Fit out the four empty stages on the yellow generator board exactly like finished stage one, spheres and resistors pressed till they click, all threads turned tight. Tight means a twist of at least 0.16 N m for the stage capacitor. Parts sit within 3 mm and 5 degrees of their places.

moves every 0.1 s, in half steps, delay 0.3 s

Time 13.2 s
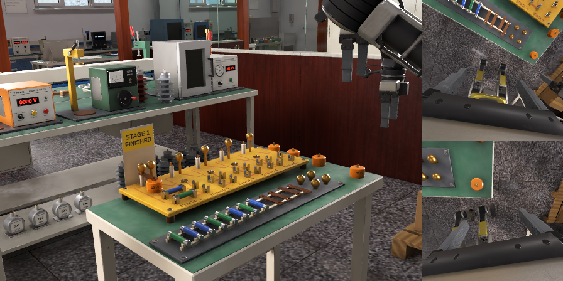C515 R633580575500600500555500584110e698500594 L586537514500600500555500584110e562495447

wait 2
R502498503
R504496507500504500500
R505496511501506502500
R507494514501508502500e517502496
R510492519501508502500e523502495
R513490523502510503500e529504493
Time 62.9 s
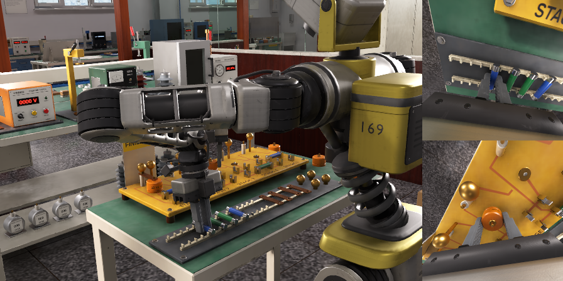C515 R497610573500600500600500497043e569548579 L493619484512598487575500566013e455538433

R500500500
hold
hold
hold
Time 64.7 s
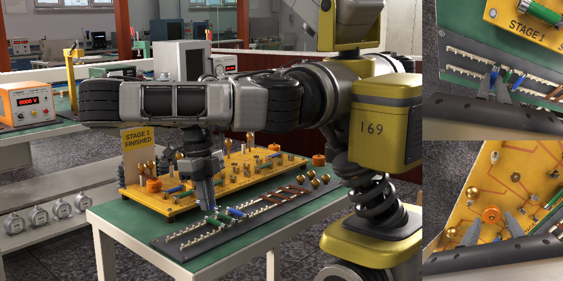C515 R499600575500600500600500499052e570544580 L498608495513599489562500578013e454534439

R575488588498430499500 L543486603501452498500
R575494588498430499500e565490523 L541488603503454499500
R575496588500430500500 L541490603502454501500
R575500588502430501500 L541494603500454500500
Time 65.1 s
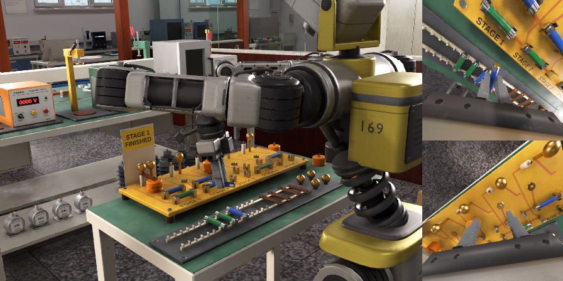C515 R513593592499600500591500542058e583540587 L506603517517598494532501595013e456531461

R575506588501430498500 L542496604502454501500e546496581
R575510588501430498500 L541498606502454501500e551498577
R574512587500428500500 L539498605502454501500e557500573
R574520587500428500500 L538502604503454499500
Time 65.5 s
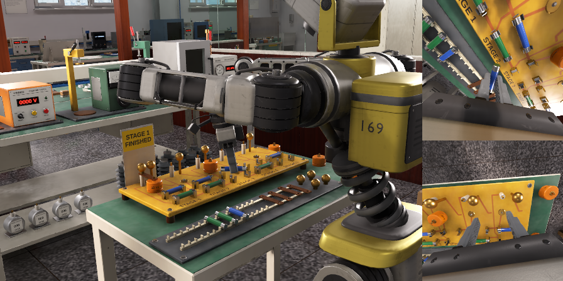C515 R529593611499600500558501582058e597539591 L515601539518598499499501600013e463531480

R573528584500430500500 L538506604503454499500
R566534577502430501500 L537508598502454501500
R556538567503430499500 L534510589502454501500
R541542550503440499500e496512499 L524514570502460501500
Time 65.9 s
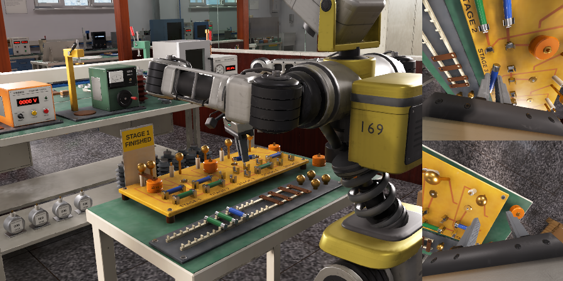C515 R545596630500600499510501600058e606541592 L524601561517598506465500594013e475531497

R526542533500452500500e492510497 L517518553502468501500
R513534516500470500500 L509518533502480501500
R505524506501486498500 L503516517
R500510500503494499500 L498510506500498500500
